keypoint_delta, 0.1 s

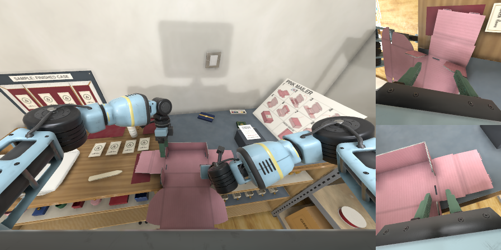R 104 535 308, 0 79 61, 100 0 1, 36. L -112 481 374, 0 94 -35, -1 35 94, 81. Base. Head 0 41. Camera 584, 0 66 75, 100 0 0

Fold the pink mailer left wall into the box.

R499523446501459541501459541 L499506501500502500500496492 B500500500
